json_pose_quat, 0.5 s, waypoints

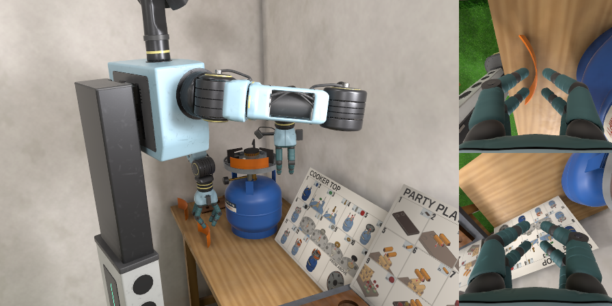R 383 -118 1041, 3 5 -100, 65 76 6, 15, tips 19 -16 131, 19 15 131, -19 15 131, -19 -15 131. L 268 188 770, 0 0 -100, 96 -28 -1, 20, tips 19 18 131, 19 -18 131, -19 -18 131, -19 18 131. Base. Camera -391 -957 1466, 53 79 -31, 82 -57 -5
{"right": {"position": [0.383, -0.118, 1.041], "rotation": [0.008, 0.348, 0.937, 0.027], "gripper": 0.015, "thumb": [0.019, -0.016, 0.131], "index": [0.019, 0.015, 0.131], "middle": [-0.019, 0.015, 0.131], "ring": [-0.019, -0.015, 0.131]}, "left": {"position": [0.268, 0.188, 0.770], "rotation": [0.002, -0.800, -0.600, 0.001], "gripper": 0.020, "thumb": [0.019, 0.018, 0.131], "index": [0.019, -0.018, 0.131], "middle": [-0.019, -0.018, 0.131], "ring": [-0.019, 0.018, 0.131]}, "base": [0.000, 0.000, 0.000]}

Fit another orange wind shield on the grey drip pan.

{"right": {"index": [0.019, 0.016, 0.131]}, "left": {"position": [0.268, 0.188, 0.748], "rotation": [-0.002, -0.802, -0.597, 0.000]}}
